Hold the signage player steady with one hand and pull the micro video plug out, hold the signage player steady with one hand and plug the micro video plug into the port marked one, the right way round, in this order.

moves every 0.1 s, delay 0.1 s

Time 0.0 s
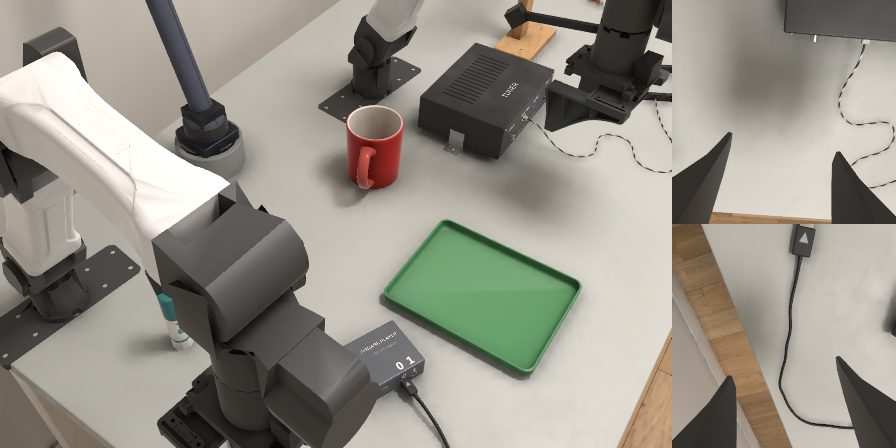C547 R476644324501600500568500573075 L576644434500600499567501574075

hold
R501501502500503499500
R504502505501507498500
R507502509502513497500
R510502511503518497500
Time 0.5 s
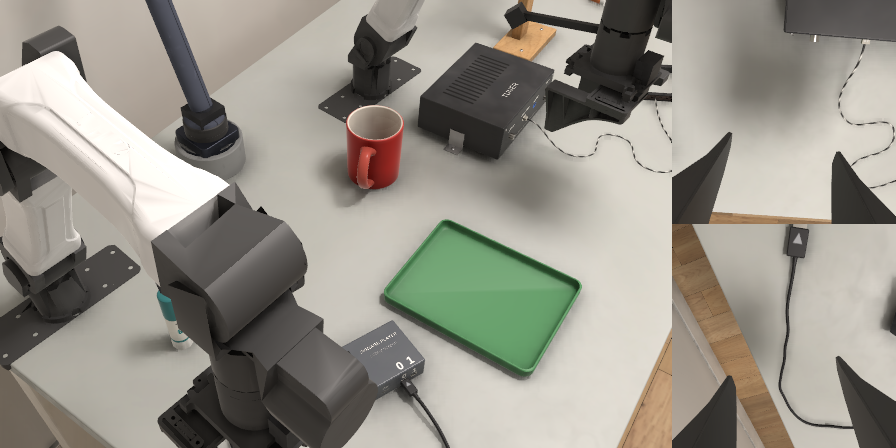C547 R476645325501600500571499571075 L576644434500600499567501574075

R511503513504521496500
R512503513504521496500
R513503514505521496500
R514503513505522496500
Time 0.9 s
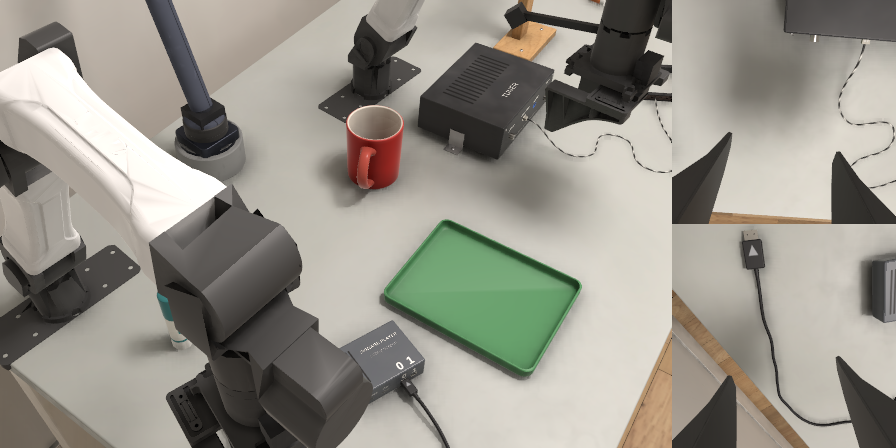C547 R480646330507600504587492549075 L576644434500600499567501574075

R514503512505522496500
R513503511505521497500
R513502511506521497500
R513502511507521497500
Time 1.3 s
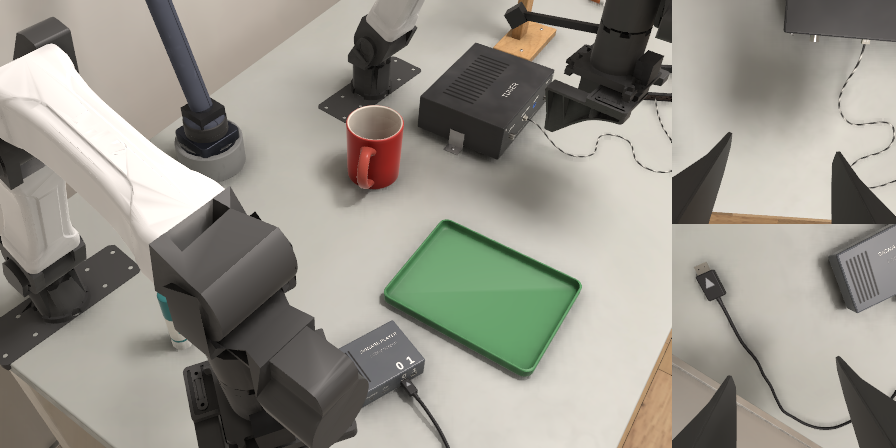C547 R485647334512599508596486523075 L576644434500600499567501574075

R514502510507521497500
R513503510507521498500
R513503509507521498500
R513503509507521498500
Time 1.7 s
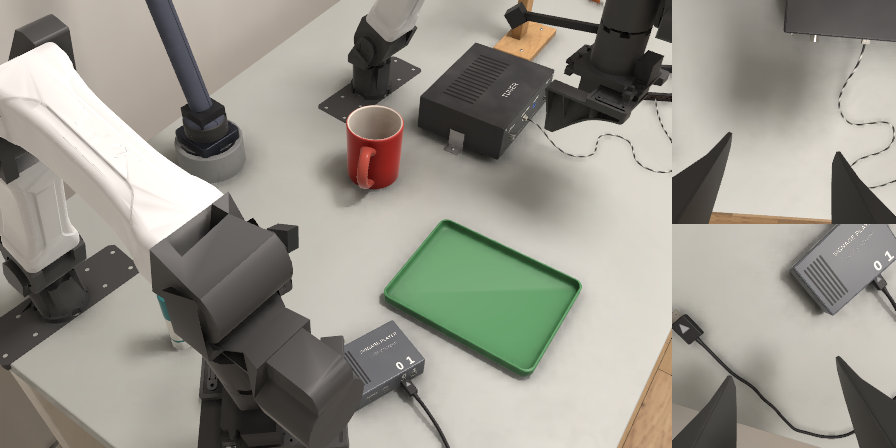C547 R490648338518598513598483495075 L576644434500600499567501574075

R513503508508521498500
R512503507508521499500
R512503507509521499500
R511503506509520499500
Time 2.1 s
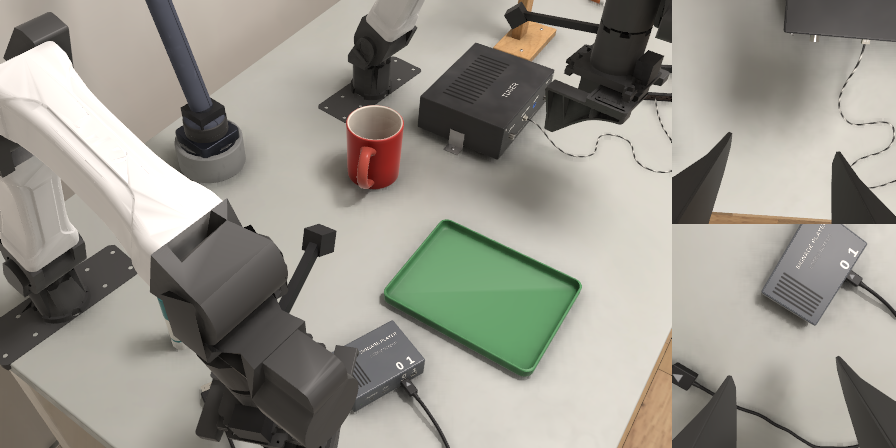C547 R494650341523596517593483467075 L576644434500600499567501574075

R511504506509520499500
R511505506509520500500
R510507505510520500500
R510509505510520500500
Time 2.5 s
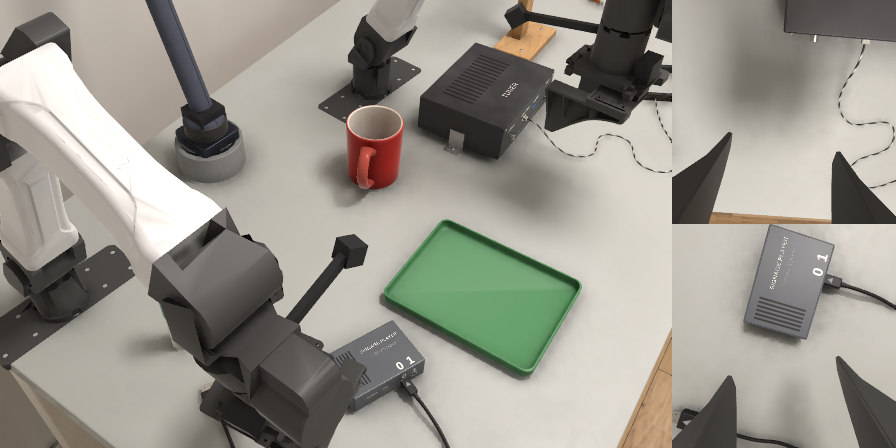C547 R498652343528594521582488443075 L576644434500600499567501574075

R509511505510519500500
R507512504509517500500
R504513504507513500500
R503514503505509500500
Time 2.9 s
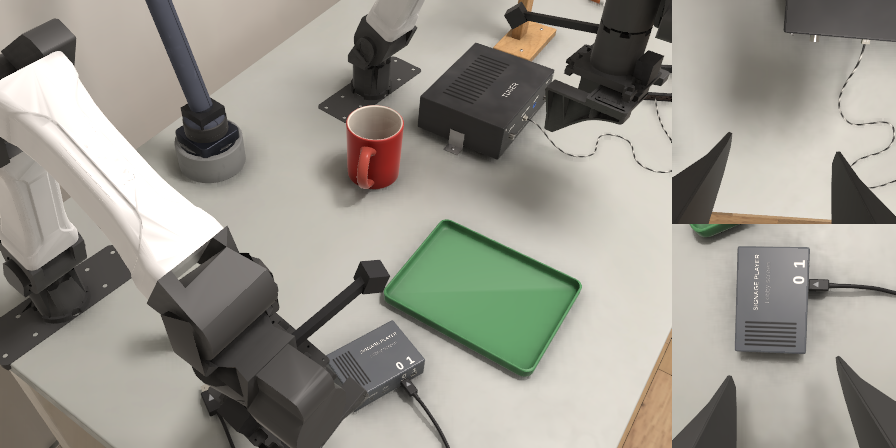C547 R500656344533591525568496427075 L576644434500600499567501574075

R502511502504506500500
R501506501
hold
hold
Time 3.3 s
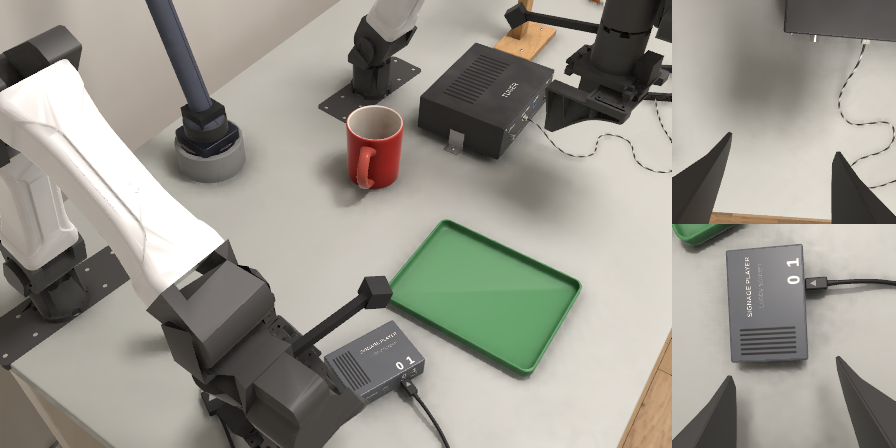C547 R501660345535590526561500421075 L576644434500600499567501574075

R501501502
R501501504503501497500
R501502507505502494500
R501502508507503492500
R502502507508503491500
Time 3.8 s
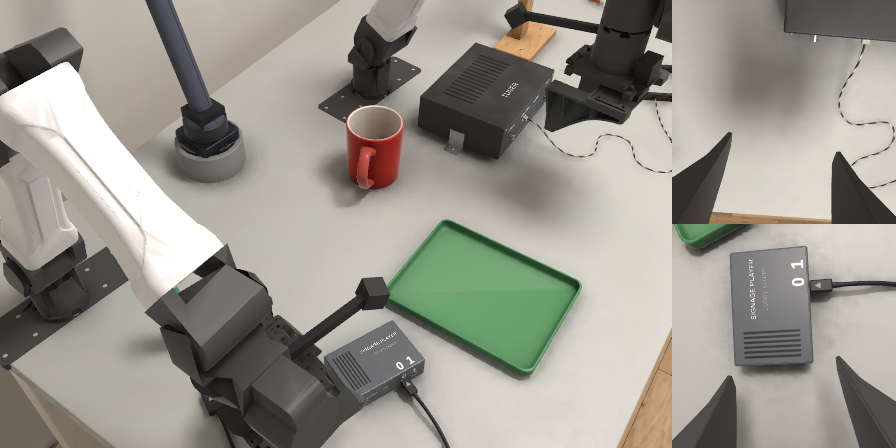C547 R501661346537588529561500420075 L576644434500600499567501574075

R502503505508503490500
R502505504508503490500
R503509504507503491500
R504512503506503493500
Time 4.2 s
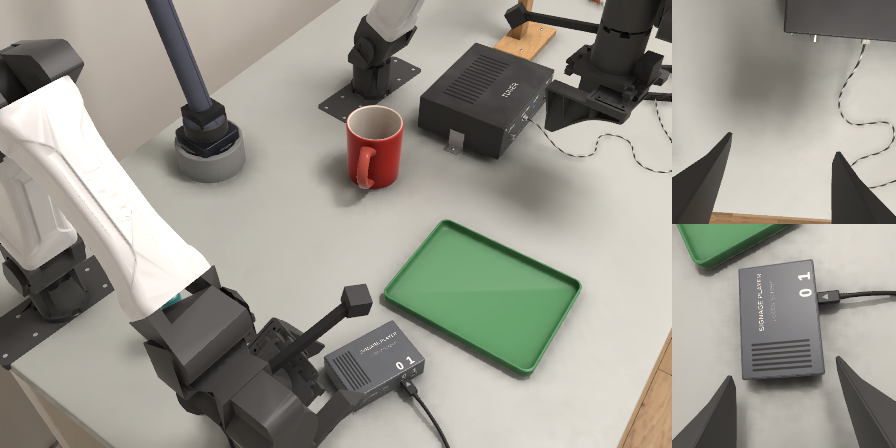C547 R501662348548580535558501418075 L576644434500600499567501574075

R505514503
R505513504
R505510503
R504507503
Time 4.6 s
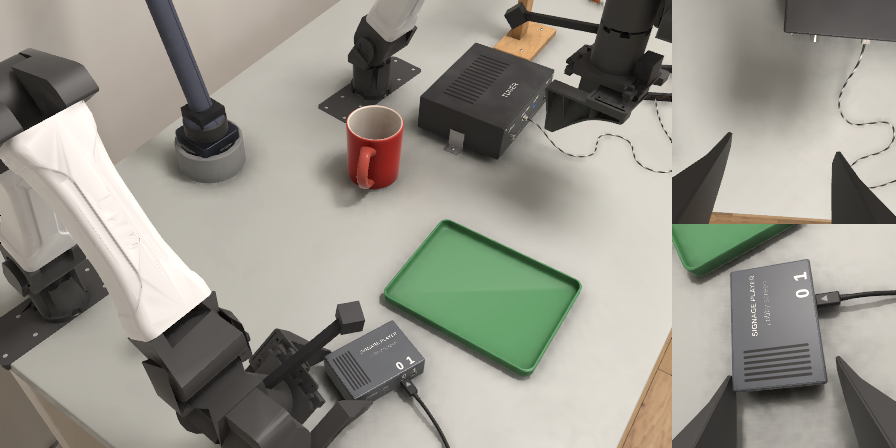C547 R503667349554576538556501417075 L576644434500600499567501574075

R503505502
hold
hold
hold
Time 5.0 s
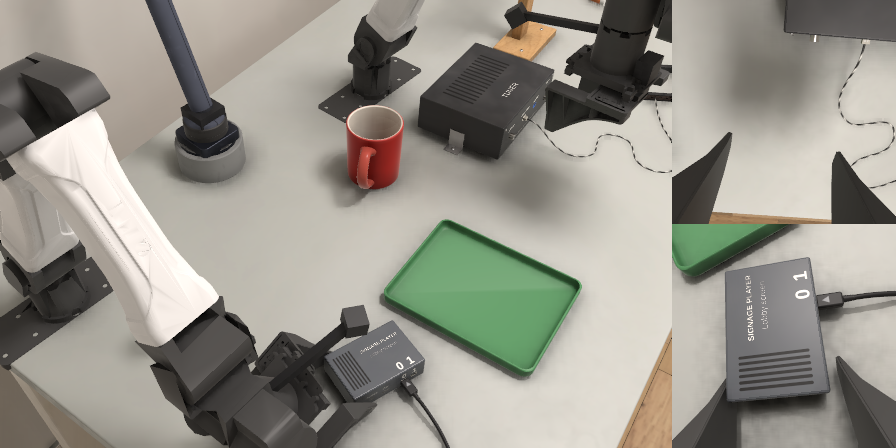C547 R504669350554575538556501417075 L576644434500600499567501574075

R500501502501500500495 L496500490500500499500
R500501503500500500481 L492501478500500497497
R500501503 L487501467499499496500
R500501502500500500500 L483501459499498495500
L479501456499498495500
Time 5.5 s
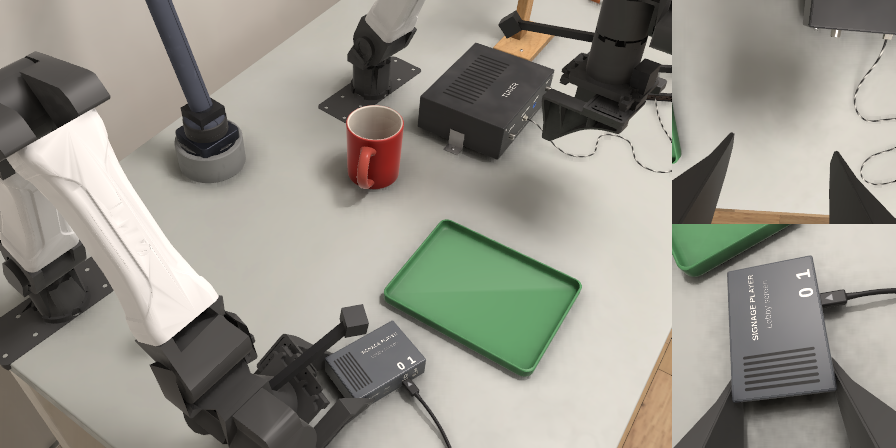C547 R504669351554575538556502417065 L574644429502600499568500574072

L476502455498499495495
R498501504500498500500 L474502457498499495500
R495500507500497500500 L472503458498499496497
R489500513500494500500 L470504460498498496500
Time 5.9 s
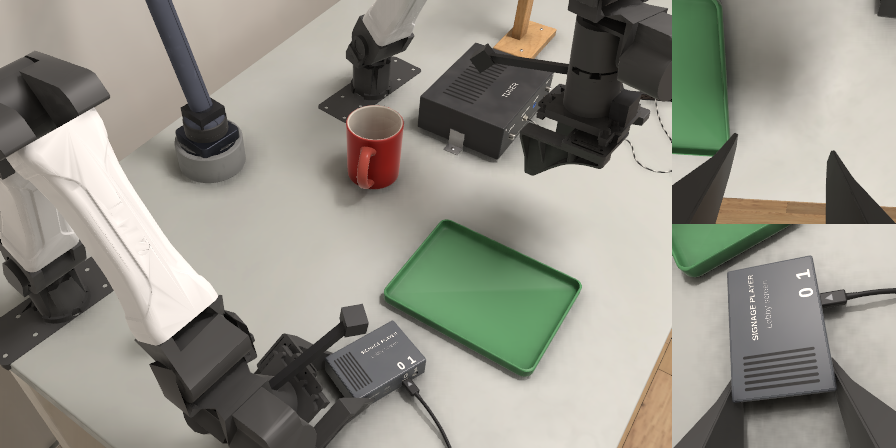C547 R504669351554575538556501417065 L565644411508600497566497575067

R484501518500492500500 L467504462497498496497
R479501523500490500500 L466504464497498496500
R477501526501488501500 L464505466497499497500
R475501527501487501500 L462507467497499497500
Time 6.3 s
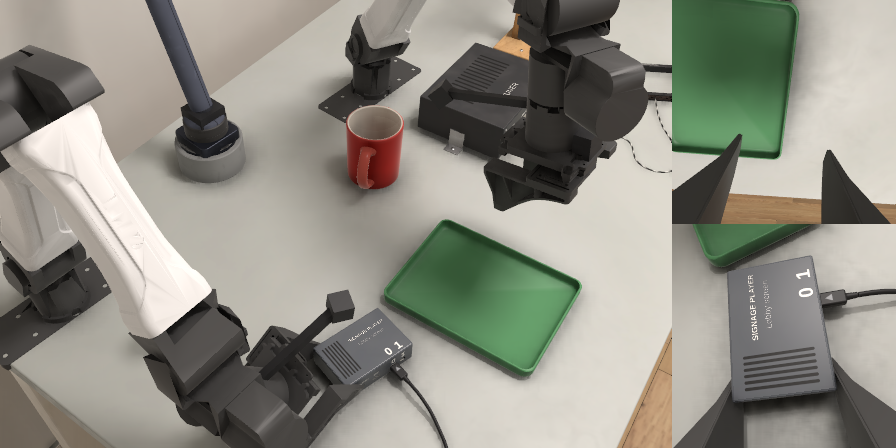C547 R500669355552575541562500422065 L552645397513599493565497576061

R476501526500488501500 L461507469497499497495
R479501523500490501500 L460508470496498497500
R482501520500491501500 L459509471496498498497
R486502515500493501500 L458511473496498498500
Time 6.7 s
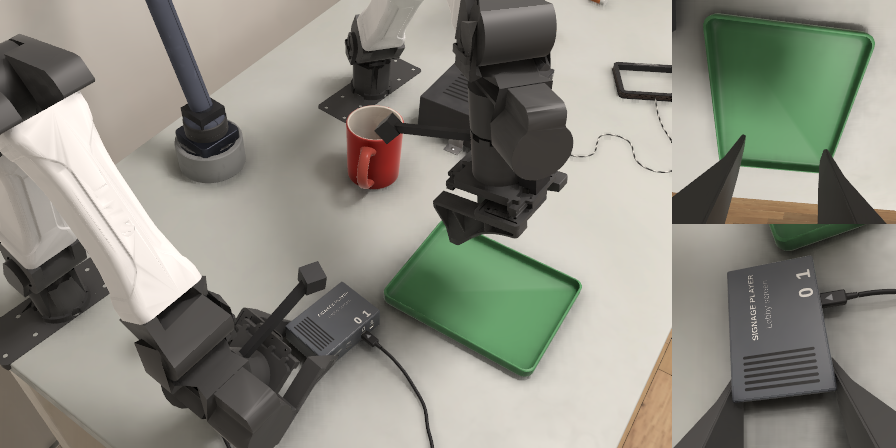C547 R492669364546575548572500431065 L538648386516598490564498577056

R489503511500495501500 L457512475497499498500
R490508506499497503500 L456514478497499498500
R489513502497498507500 L458516480497499499495
R486519500495498510500 L462518484498499499500
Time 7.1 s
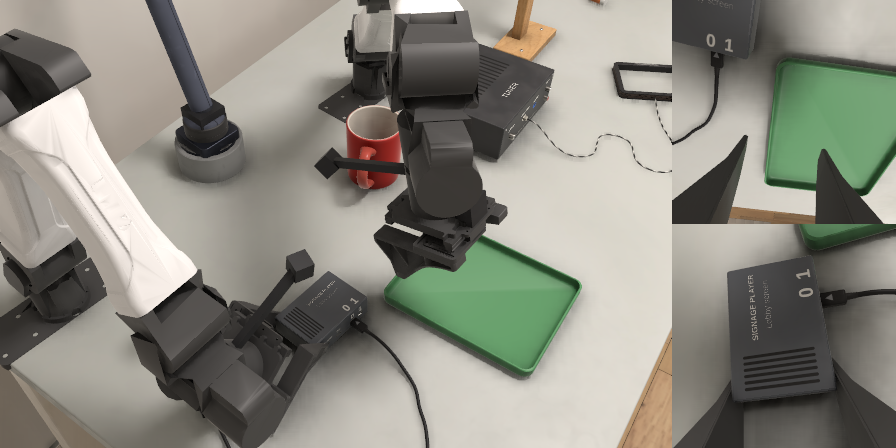C547 R490669367544575550575499434065 L522652377518597486563500577053

R482524499494498512500 L468519487499499499497
R479529498492497514500 L476518492
R476533496490497516500 L485515495500499499500
R476533496489497517500 L492510497
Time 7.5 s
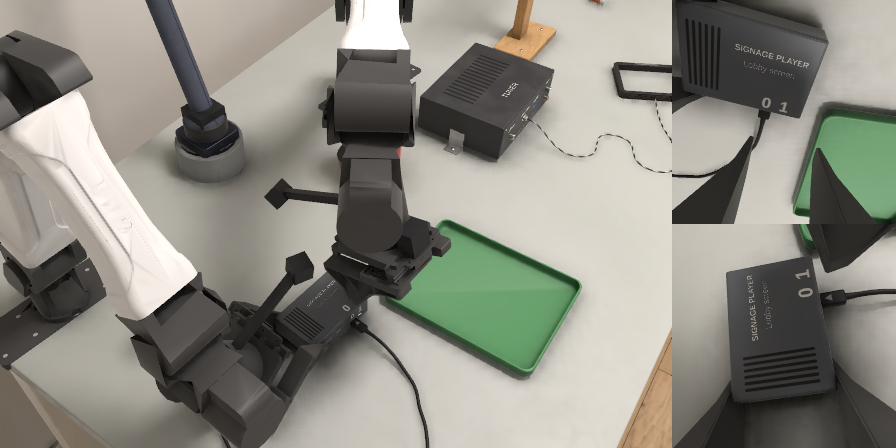C547 R489670367544575550575500434065 L510658373518597485563501578045

hold
L500503499
hold
R478530495488497515500
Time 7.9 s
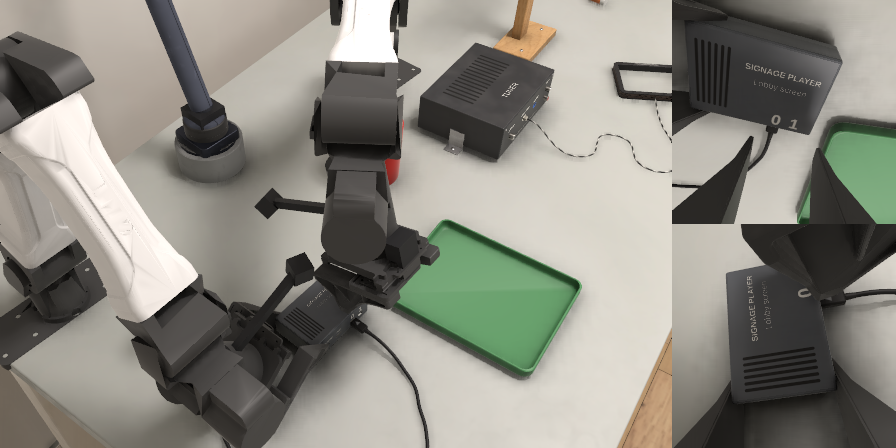C547 R489671367543575551575502434065 L507660372519597485563500578045

R482523496490497512500
R487515498493497509500 L500502499500500500496
R492507501496497505500 L500502498500500499500
R494501504498497502500 L499501497501501499491
R493500507499497502500 L500501497501502499500
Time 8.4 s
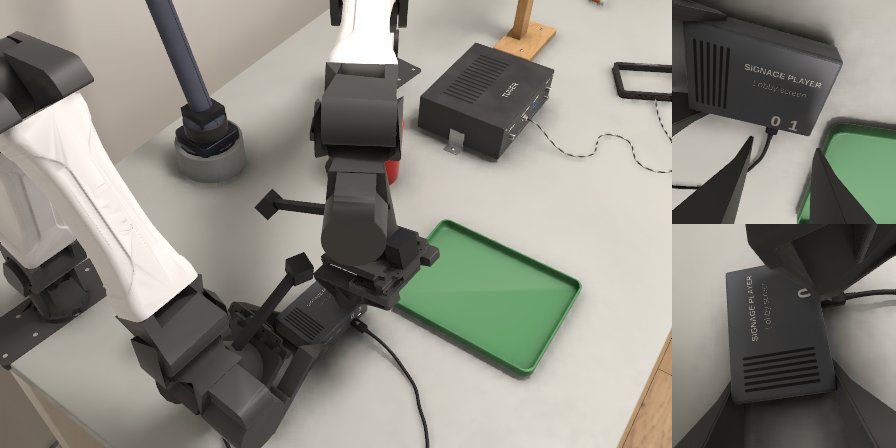C547 R490670367544574550575500434065 L507661372519597485563500578045

R491501508 L499501498501503498487
R490501509 L499501499501503498500
R489501510 L499501499
R490501509 L500505500501502499500
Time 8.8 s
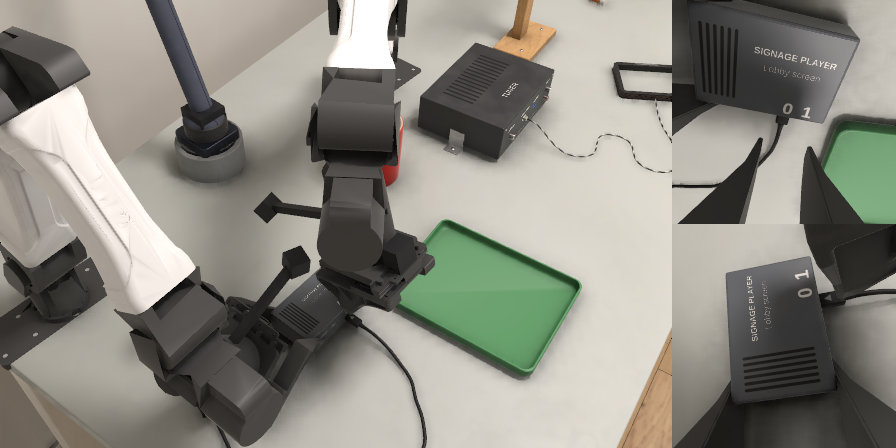C547 R488669369543575551576500435065 L506661371520597485565499576032

R492503506 L500511500
R492507502498500503500 L501516500
R490512500496500506500 L501517500
R488518498494499509500 L501515500
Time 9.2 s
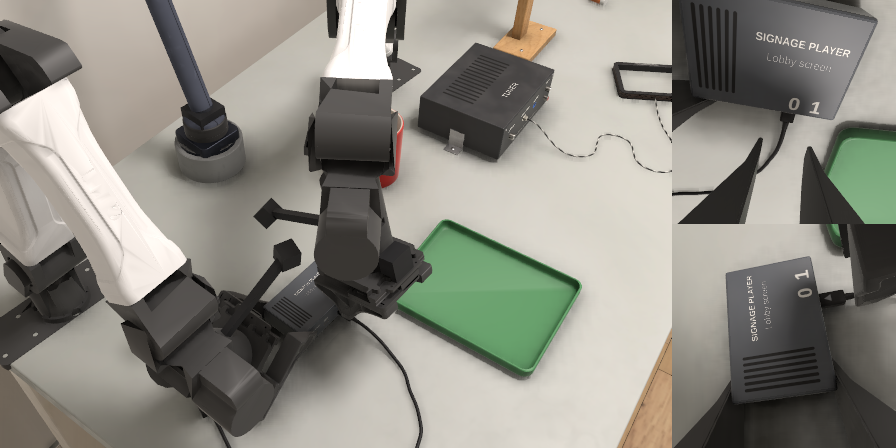C547 R486669371543575550576499435065 L506664371520597486566498575032

R485522497493499511500 L501512499
R482527495491499514500 L501509499
R479531494489498515500 L501505499
R479532493489498516500 L501503499
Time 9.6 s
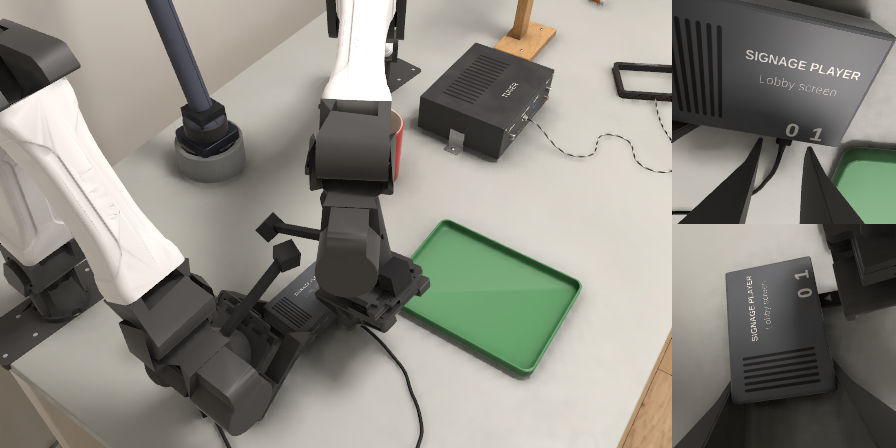C547 R486670371543575550576500434065 L506669371520597486566498575032

L501500499
hold
hold
L498499501501500500492
L496499502501500501486
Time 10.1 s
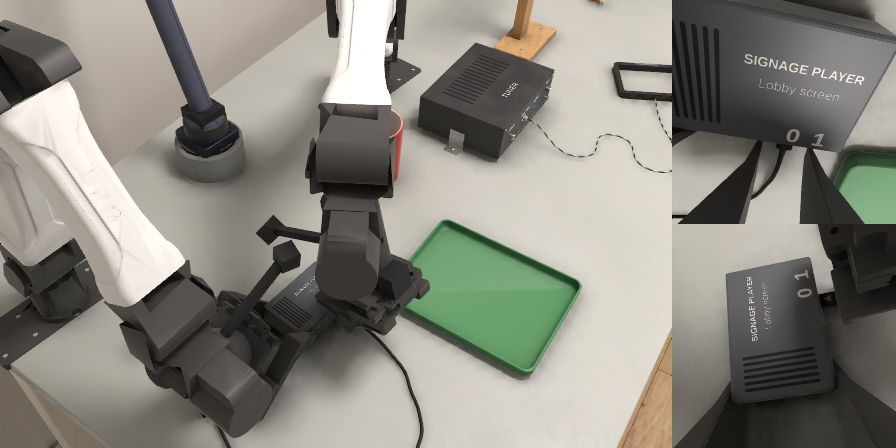C547 R485671371542575551576502435065 L506670371520597486566498575032

L496499502
L498500502501500501500
R480529492487498515500
L499500501500500500482
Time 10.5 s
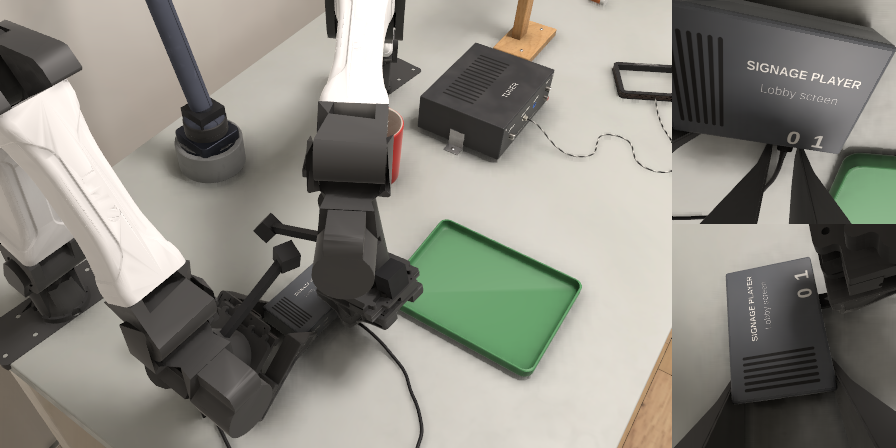C547 R485671371542575551576501435065 L505670371519597487566497575018

L499500501500500500500
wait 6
R475531497489497517500 L506500495498499499500
R471532501491496519500 L512500490496498497500
R467532504492494521500 L515499484494498495500
R464531507493493521500 L521498479491497493500
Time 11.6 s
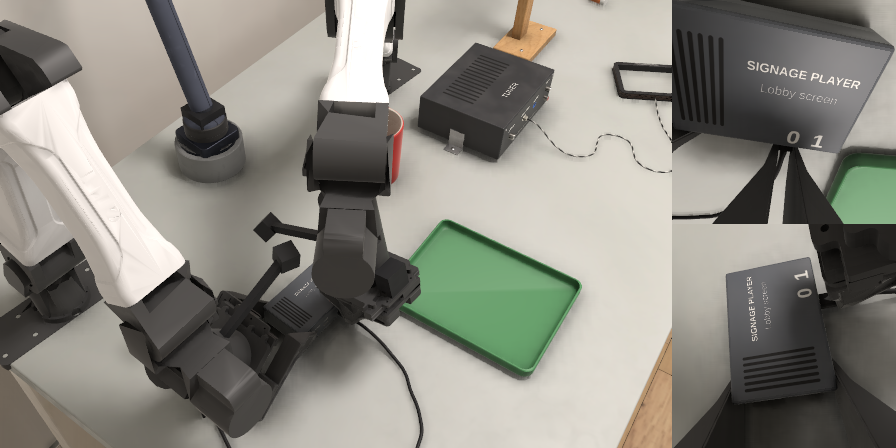C547 R485671372542575551576502435065 L506670371519597487565497576010

R460530511494491522500 L529496473488496491500
R458530513494491523500 L532496469487495489500
R465530505492493521500 L517498483493498493500
R474529496489497518500 L487501509504503503500
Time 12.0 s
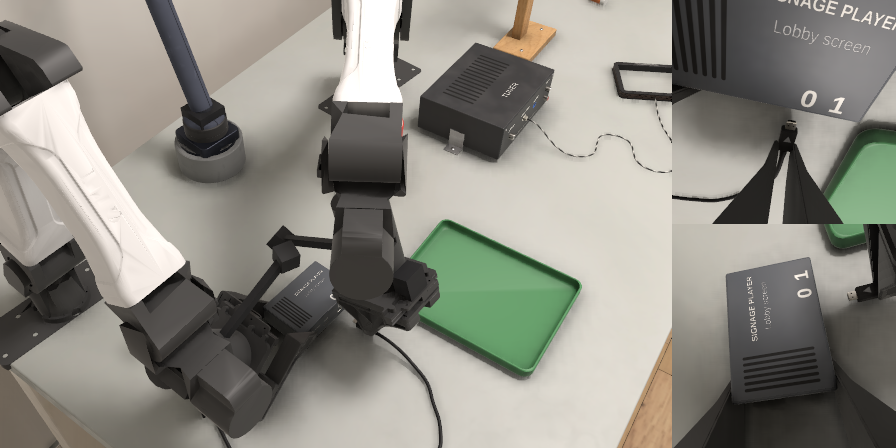C547 R485671372541575552576503435065 L512669365526595480562500578010

R477529493488498516500 L483503515508504507500
R478529492 L489502509506504505500
R478530493488498517500
R478529493 L499501501502501501500
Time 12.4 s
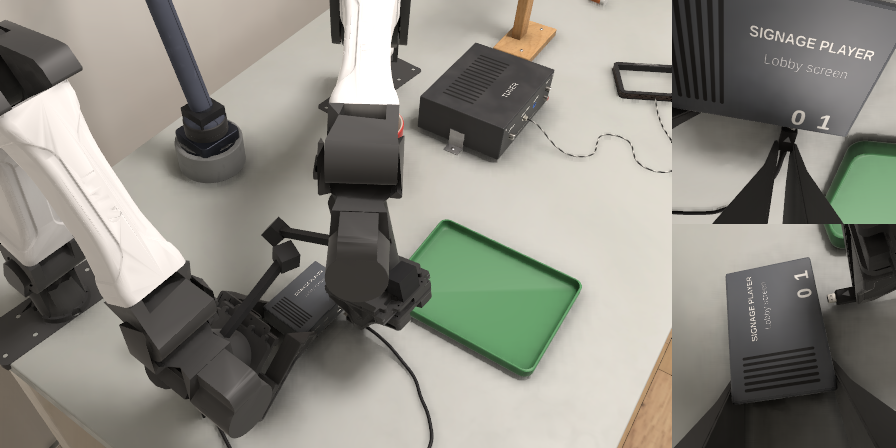C547 R485671371542575551576502435065 L508669369519597486566498575010

hold
hold
L501501504
L503501507
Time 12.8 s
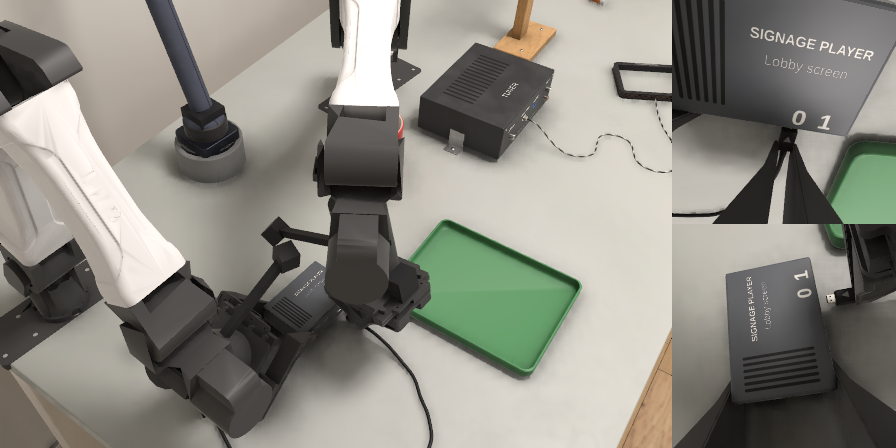C547 R485671371542575551576502435065 L508669369519597487566498576010

L504500509500500500500
L505499508
L503499505
L500499503
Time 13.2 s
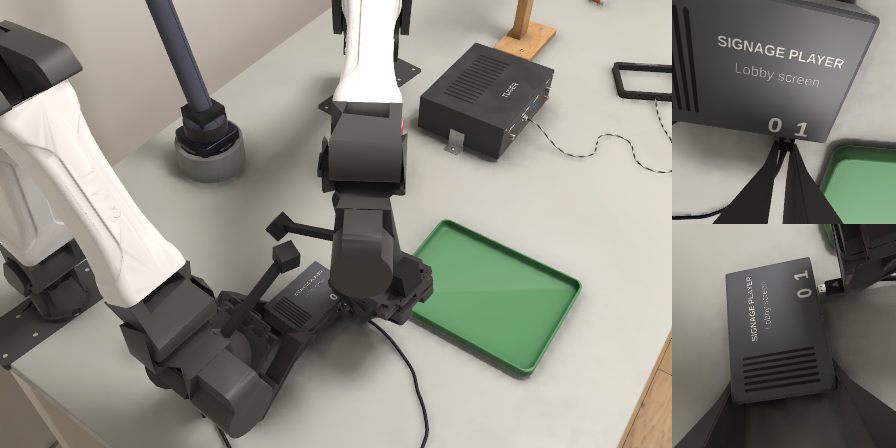C547 R485671371542575551576502435065 L509670372519597487565497576010

hold
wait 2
L500497499
L499496499
hold
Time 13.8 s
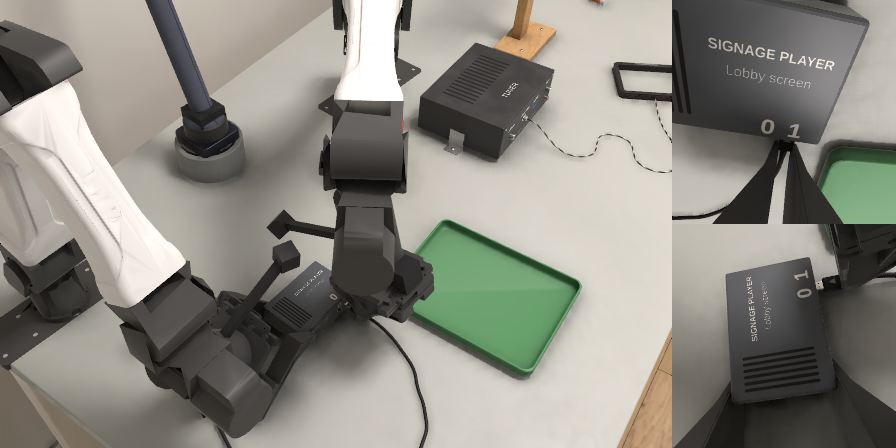C547 R485671371542575551576502435065 L509670373519597488565497576010

L499497500500500501500
L496498504502500502500
L492499507503501503500
L494500507
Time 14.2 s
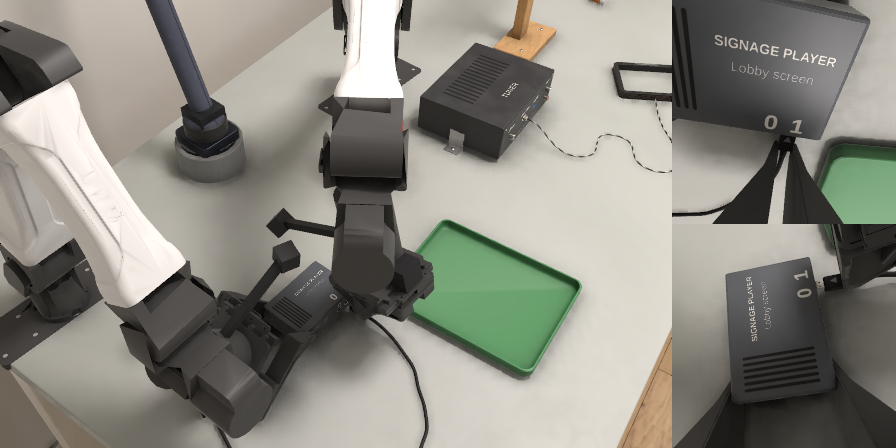C547 R485671371542575551576502435065 L509669373519597487565497576010

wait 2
R482530488487500515500 L494501513506501503500
R486528484485502514500 L491501520509502503500
R491527479484504512500 L487502526511502504500
R496527474483506511500 L482502532514503506500
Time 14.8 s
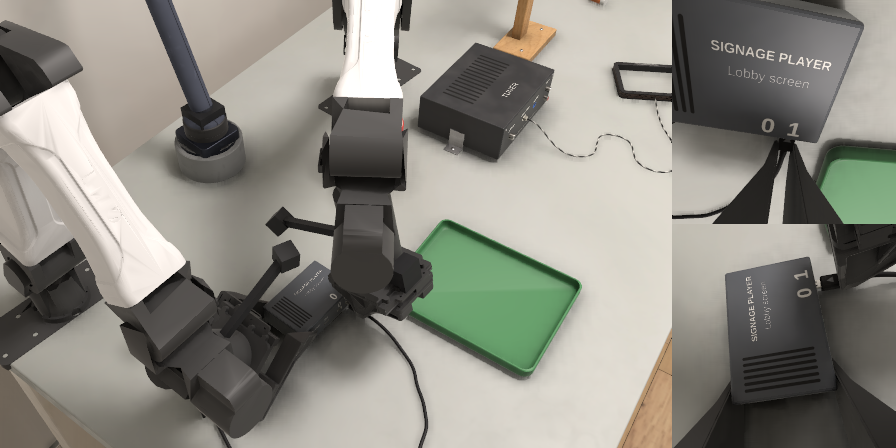C547 R486670371544575550576500435065 L508669374518598489566496575010

R500526469482508509500 L475502537516503508500
R505524465480510507500 L468501542517503511500
R509523461479511506500 L463501545519503513500
R512521458479512505500 L460501547520503514500
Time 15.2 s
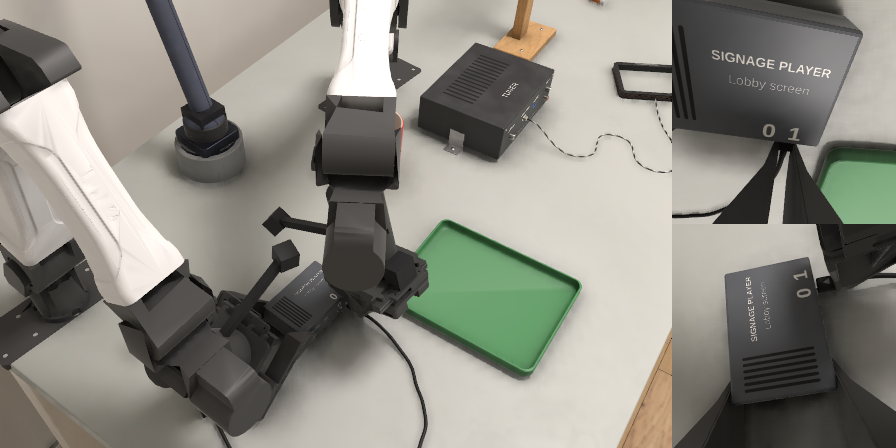C547 R486670370545575549574499433065 L507670375520597488567495574010

R512521457479512505500 L462501546520502515500
R512521458
hold
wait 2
R507523464480510507500 L469500538517500515500
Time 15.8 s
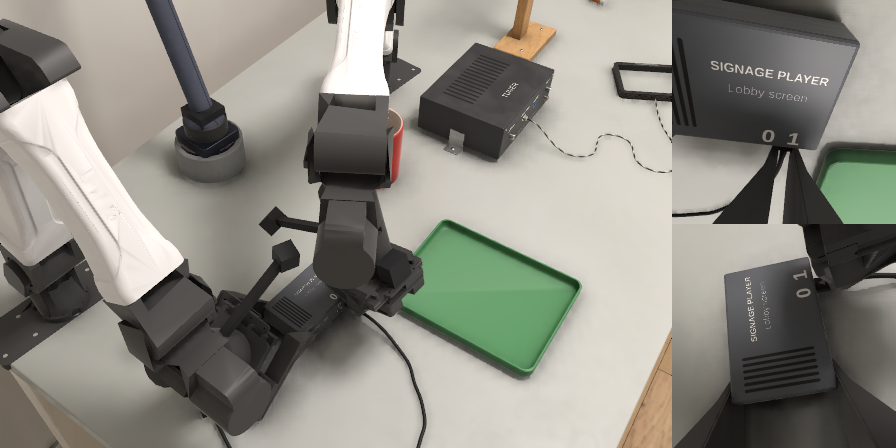C547 R486670370545575549574499433065 L506669375522597488567494574010

R501525469482508509500 L476500531514500513500
R496527475484505511500 L482500524511499511500
R491528481485503513500 L487500517508498509500
R486529486487501514500 L493499510505498507500
R481531492488499516500 L499498503501498505500
R475532497490497518500 L504498497498498502500
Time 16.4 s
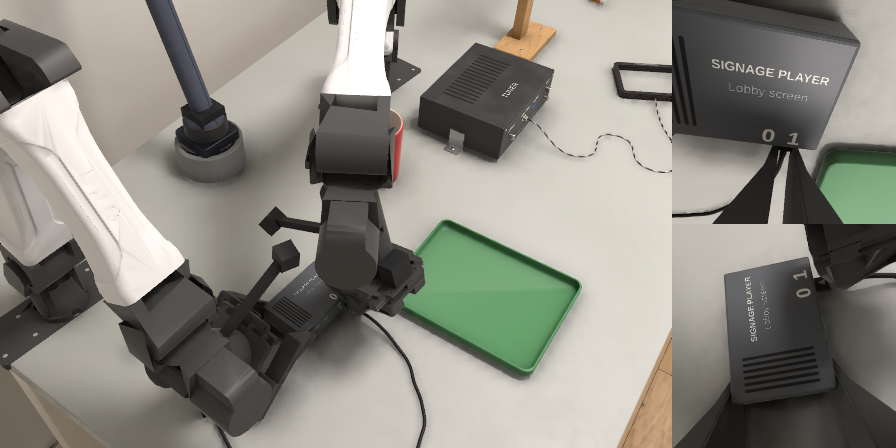C547 R486670370544575550575500434065 L507669374521597488566495575010

R471533500491496520500 L509498492496498499500
R471532500 L507498492
hold
L506498492496499498500
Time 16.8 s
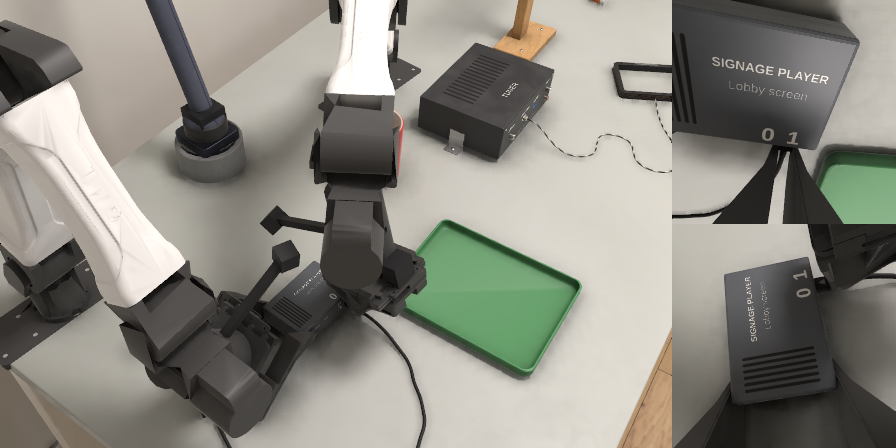C547 R485671372542575551576502435065 L508669374520597487565496576010

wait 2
R480522498492497514500 L504498494497499498500
R487513499494498509500 L501499496498500499516
R493506500497498505500 L499499498499500500500
R497500501499499502500 L498499500500500500500
